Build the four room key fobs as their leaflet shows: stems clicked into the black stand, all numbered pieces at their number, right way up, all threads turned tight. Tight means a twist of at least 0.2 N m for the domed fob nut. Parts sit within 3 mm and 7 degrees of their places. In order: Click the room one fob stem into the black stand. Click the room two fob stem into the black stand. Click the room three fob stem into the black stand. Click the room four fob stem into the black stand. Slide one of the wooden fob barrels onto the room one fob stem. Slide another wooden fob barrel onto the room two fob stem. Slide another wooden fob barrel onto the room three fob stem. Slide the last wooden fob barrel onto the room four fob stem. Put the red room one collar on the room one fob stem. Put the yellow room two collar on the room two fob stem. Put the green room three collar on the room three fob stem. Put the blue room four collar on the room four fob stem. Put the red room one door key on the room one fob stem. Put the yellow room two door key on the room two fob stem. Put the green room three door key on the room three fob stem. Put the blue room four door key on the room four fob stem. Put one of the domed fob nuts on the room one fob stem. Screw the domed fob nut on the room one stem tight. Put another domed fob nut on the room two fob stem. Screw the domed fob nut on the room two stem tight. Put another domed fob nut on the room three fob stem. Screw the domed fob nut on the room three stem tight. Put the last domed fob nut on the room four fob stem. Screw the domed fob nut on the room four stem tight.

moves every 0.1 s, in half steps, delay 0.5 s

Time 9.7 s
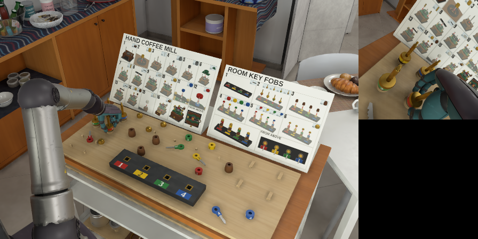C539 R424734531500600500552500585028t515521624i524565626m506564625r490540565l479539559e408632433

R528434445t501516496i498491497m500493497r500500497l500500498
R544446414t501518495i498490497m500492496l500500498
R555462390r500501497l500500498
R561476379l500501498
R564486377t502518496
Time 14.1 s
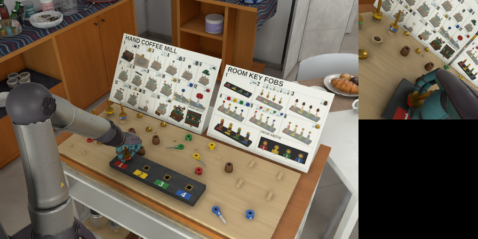C539 R449732485498600500552501585026t515522624i524563625m506561624r490543555l478542551e418616402

hold
hold
R498496498t500513497i499493498m500495498
R498498498t499500500i500499500m501500500
Rt500498500i500502500m501503500
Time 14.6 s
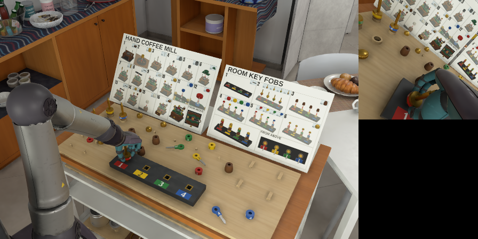C539 R449731484498600499552502585026t516522624i525564625m506562624r490543555l478542551e419616401

R500496496t500496500i500504500m500504500
R500484496t500491499i500512499m500514500r500499502l500499501
R500468496t500491500i499512500m500515501r500496504l501497503
R500448498t500497500i499509500m500511500r500499505l500499504
R500430498m500504500r500499503l500499503
R500420498t500503500r500500506l500501504
R498416502l501499504
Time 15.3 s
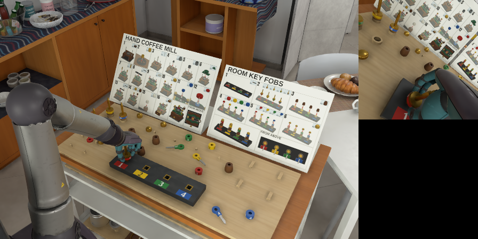C539 R449731484498600500552501585033t515519624i525567625m506565625r490543555l478542551e419615400

R489424522r500499505l501499504
R480434549r500500502
R468452583r500500501
R459470606
R453484620
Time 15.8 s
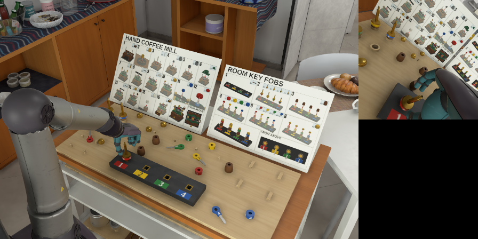C539 R449718484498600500552501585049t515515624i524578625m506578625r490540563l478540556e420613389

R450492624502500498500
R452498624
R452502624502502498500
R452504624
R450506626500500498500
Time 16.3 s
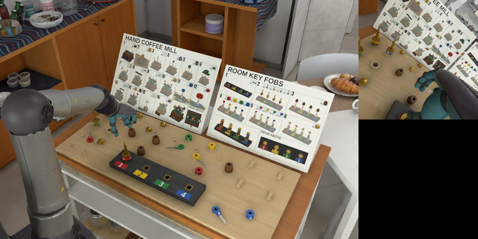C539 R443707499498600499552502585048t515515624i524578625m506578625r490540566l479539559e420615399

R450510624
R450514624502500498500
R453518622
R455522616
R464532592
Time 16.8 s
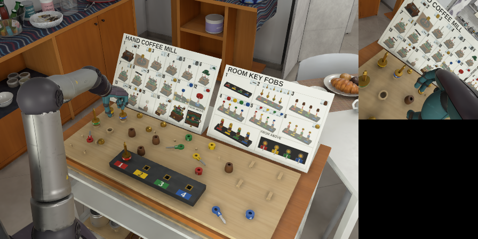C539 R433707527499600499553501585048t515515624i524578625m506578625r490540566l479539559e417624422

R475542563
R487552531
R493558512
R498556502
R500546498
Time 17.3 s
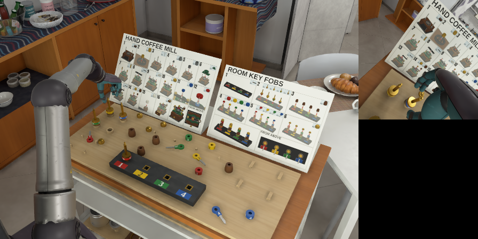C539 R422711554500600499553501585048t515515624i524578625m506578625r490540566l479539559e413641444

R500528496
R500512496
hold
hold
hold
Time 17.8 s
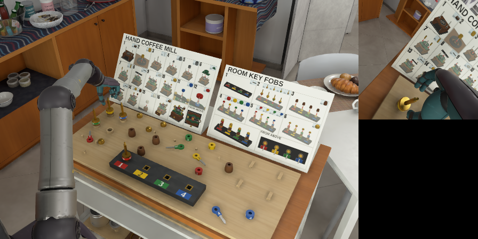C539 R420722560500600500553501585048t515515624i524578625m506578625r490540566l479539559e411648449

R500508498
R498518496
R498528496
R498530496
R498528498
R500526498
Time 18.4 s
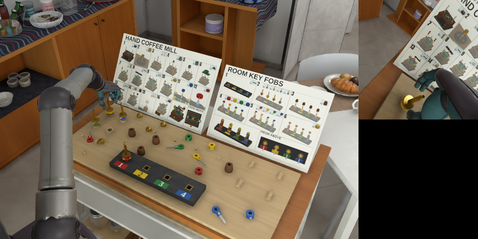C539 R420725560500600500553500585048t515515624i524578625m506578625r490540566l479539559e411649450

R500520498
R500514496
hold
hold
hold
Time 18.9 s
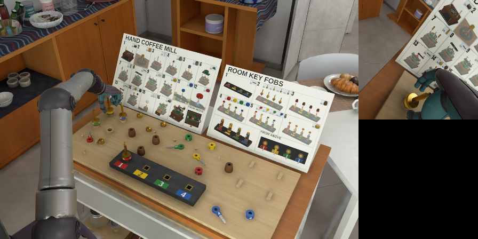C539 R419731560500600500553500585048t515515624i524578625m506578625r490540566l479539559e410651451

R500498498
hold
hold
Rt500505500i500495500m500496500
hold
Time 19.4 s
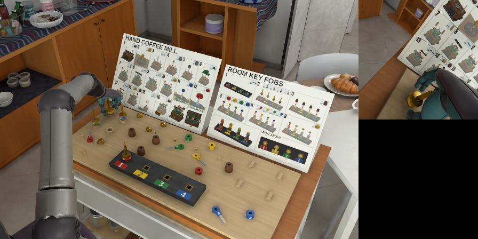C539 R419734560500600500553500585048t515515624i524578625m506578625r490540566l479539559e410651451

Rm500496500
Rt499504500i500496500m500496500
Ri500496500m500496500
Rt500503500i500496500m500496500
Rt500499500i500496500m500496500
Ri500496500m500496500
Ri500496500m500496500
Ri500496500m500496500
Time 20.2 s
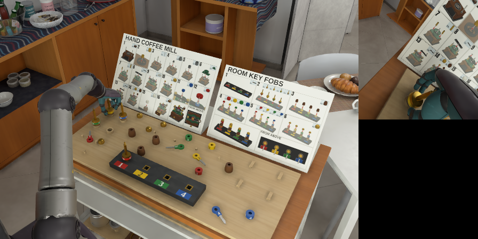C539 R419734560500600500553500585037t515521624i524572625m506573625r490540566l479539559e410652451

Ri500498500m500496500
Ri500501500m500496500
Rt500501500i499500500m500501500
Rt501508499i499496499m500498499r500500499
Rt501512498i499494499m500496498r500500497l501500497
